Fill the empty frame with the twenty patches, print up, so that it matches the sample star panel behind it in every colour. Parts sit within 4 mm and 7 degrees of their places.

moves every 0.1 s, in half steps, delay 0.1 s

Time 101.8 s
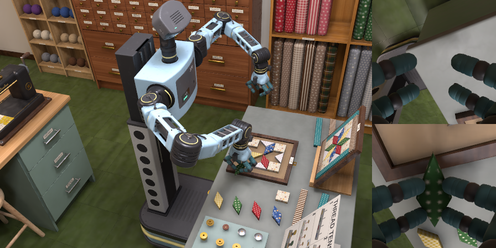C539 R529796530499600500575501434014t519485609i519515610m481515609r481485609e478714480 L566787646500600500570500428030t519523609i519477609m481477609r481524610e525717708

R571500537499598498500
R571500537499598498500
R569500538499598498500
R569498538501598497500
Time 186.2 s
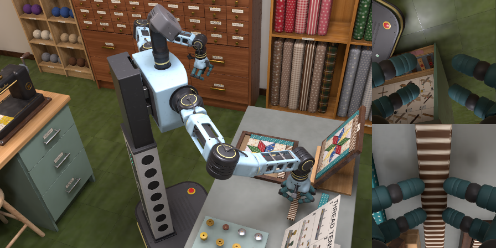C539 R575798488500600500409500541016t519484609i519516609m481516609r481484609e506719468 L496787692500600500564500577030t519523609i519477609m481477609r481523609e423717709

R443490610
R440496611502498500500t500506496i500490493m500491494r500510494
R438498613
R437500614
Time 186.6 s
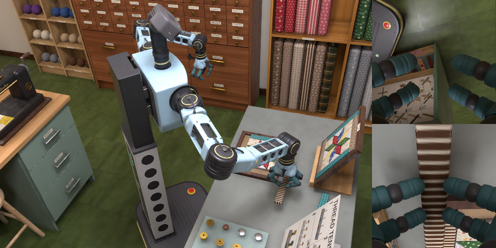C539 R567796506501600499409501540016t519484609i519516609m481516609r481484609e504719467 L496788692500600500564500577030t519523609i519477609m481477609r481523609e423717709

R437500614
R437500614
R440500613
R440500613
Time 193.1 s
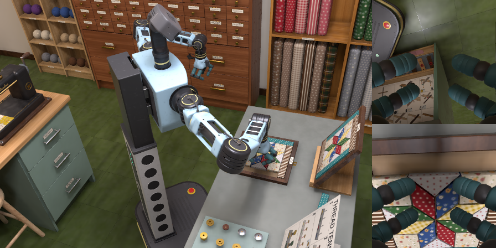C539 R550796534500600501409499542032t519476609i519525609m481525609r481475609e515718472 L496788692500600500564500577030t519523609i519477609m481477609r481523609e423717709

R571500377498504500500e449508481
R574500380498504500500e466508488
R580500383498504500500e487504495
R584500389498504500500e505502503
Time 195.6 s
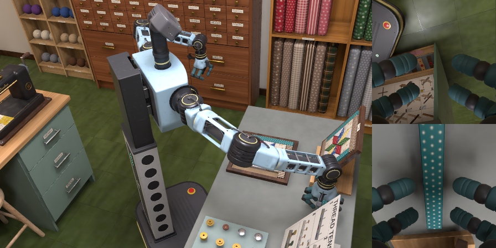C539 R596798475500600500413500549032t519476609i519525609m481525609r481475609e524717477 L496788692500600500564500577030t519523609i519477609m481477609r481523609e423717709

R498538500
R498546500
R498542500
R498532500
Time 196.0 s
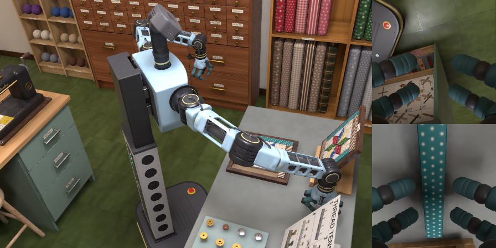C539 R596804475499600500412500548032t519476609i519525609m481525609r481475609e526718479 L496788692500600500564500577030t519523609i519477609m481477609r481523609e423717709

R498518500
hold
hold
hold
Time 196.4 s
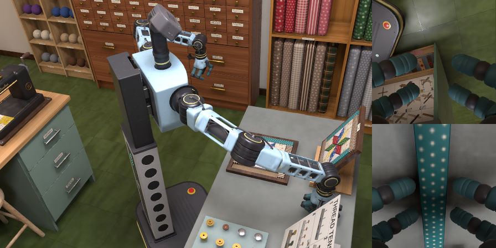C539 R596808475500600500412500548032t519476609i519525609m481525609r481475609e528720480 L496788692500600500564500577030t519523609i519477609m481477609r481523609e423717709

Rt500505500i500495500m500495500r500505500
hold
Rt500505500i500495500m500495500
Rt500505500i500495500m500495500r500505500
Rt500505500i500495500m500495500r500505500
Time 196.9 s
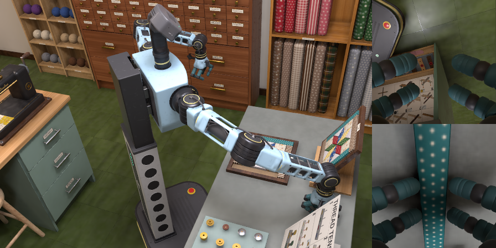C539 R596808475500600500412500548024t519480609i519520609m481520609r481479609e528720480 L496788692500600500564500577030t519523609i519477609m481477609r481523609e423717709

Rt500505500i500495500m500495500r500505500
Rt500499500i500495500m500499500r500505500
Rt500499500i500501500m500501500r500503500
Rt500503498i500497498m500496498r500503498
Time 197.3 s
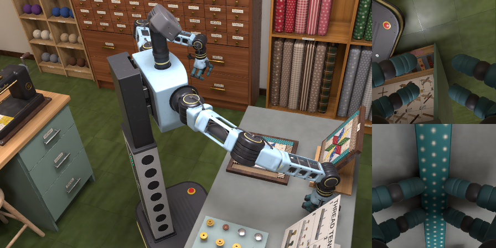C539 R596808475500600500412500548016t519484610i519516610m481517610r481484610e528720480 L496788692500600500564500577030t519523609i519477609m481477609r481523609e423717709

Ri500496497m500495497r500504497
Rt500504498
Ri500495497r500504497
R498498501t500504498m500495497r500505497
R498488501i500494496m500494496r500505496
R496472501t500505497i500493496m500493496r500506496
R489450502500494498500
R476434506500486500500i500492495m500492495r500507495
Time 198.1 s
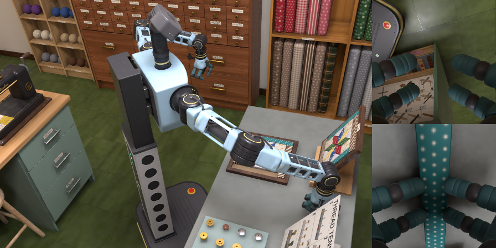C539 R596807475500600500412500548016t519484609i519517609m481517609r481485609e527719479 L496788692500600500564500577030t519523609i519477609m481477609r481523609e423717709

R452438513500472500500
R429454522500458500500t500506496i500491494m500491494r500509494
R411474536500444500500
R405488551502436500500t500507496i500490494m500490494
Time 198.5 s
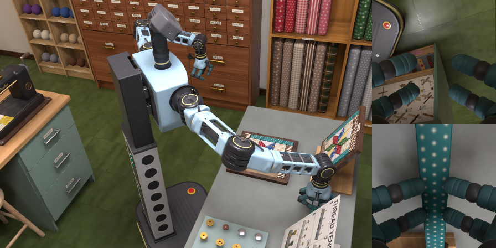C539 R590797477501600500407501536016t519485609i519516609m481517609r481485609e517717473 L496788692500600500564500577030t519523609i519477609m481477609r481523609e423717709

R407494568501430502500e428514472
R412498582501428502500e441516480
R418498593501426502500
R423500599501428502500
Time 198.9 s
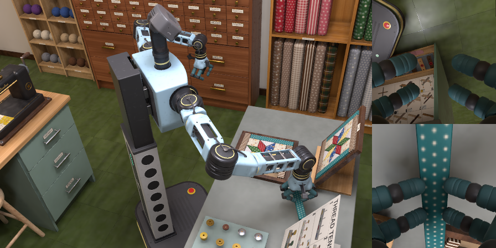C539 R575796487501600500400501498016t519485609i519517609m481517609r481485609e504719467 L496788692500600500564500577030t519523609i519477609m481477609r481523609e423717709

R427500600501428502500
R428500602501428502500
R428500602501428502500
R428500602502430500500
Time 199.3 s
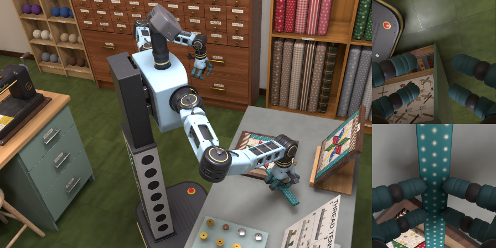C539 R563796503501600499409500458015t519485609i519516609m481516609r481485609e500720466 L496788692500600500564500577030t519523609i519477609m481477609r481523609e423717709

R428500602502430500500e515502506
R430502602501430502500
R433506597501432502500
R438512588501438502500
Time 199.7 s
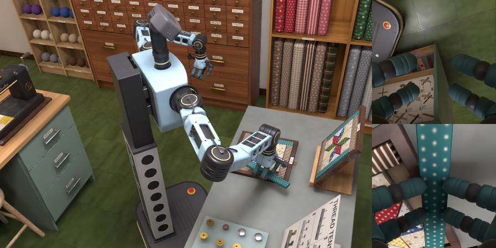C539 R552796520501600499433500426015t519485609i519516609m481516609r481485609e502719466 L496788692500600500564500577030t519523609i519477609m481477609r481523609e423717709

R451518568502452500500
R466520545502468500500
R482516524
hold
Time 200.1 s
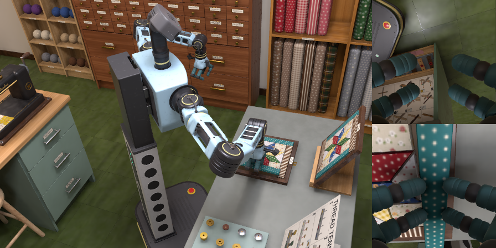C539 R544799533501600499458500409015t519485609i519516609m481516609r481485609e510719469 L496788692500600500564500577030t519523609i519477609m481477609r481523609e423717709

hold
hold
hold
hold
hold
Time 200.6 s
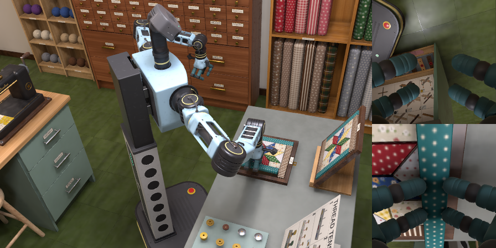C539 R543800534500600500460500408014t519485609i519516609m481516609r481485609e511719470 L496788692500600500564500577030t519523609i519477609m481477609r481523609e423717709

R499498498500498500500
hold
R499500498
R499500498500500500500i500490493
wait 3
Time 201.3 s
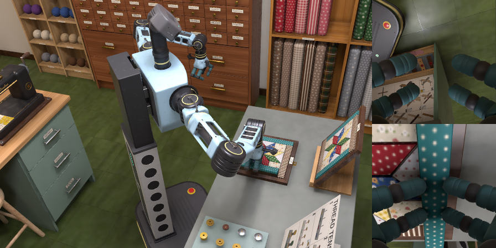C539 R543800534500600500461500408015t519485609i519516609m481516609r481485609e511719469 L496788692500600500564500577030t519523609i519477609m481477609r481523609e423717709

R498500500
R498504500
R498508500
R498510500
R500512500
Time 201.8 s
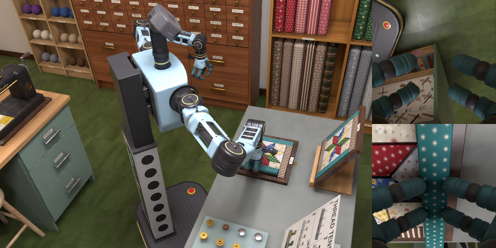C539 R543801534500600500461500408015t519485609i519516609m481516609r481484609e511719470 L496788692500600500564500577030t519523609i519477609m481477609r481523609e423717709

R500510500
R498512500
R499512498
R499512498
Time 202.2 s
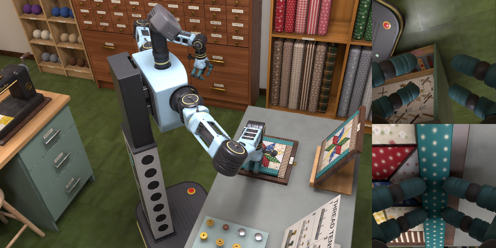C539 R543803534500600500461500408015t519485609i519517609m481516609r481484609e512719470 L496788692500600500564500577030t519523609i519477609m481477609r481523609e423717709

R498510500
R498508500
hold
hold
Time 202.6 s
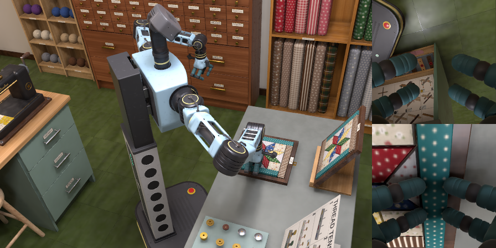C539 R543805534500600500461500408016t519485609i519517609m481516609r481484609e513719470 L496788692500600500564500577030t519523609i519477609m481477609r481523609e423717709

hold
Rt500505497i500492495m500492495r500507496
Rt500502499i500497498m500497498r500502499
Rt500499500i500501500m500501500r500499500
Rt500497500i500504500m500504500r500496500
Rt500495500i500506500m500506500r500495500
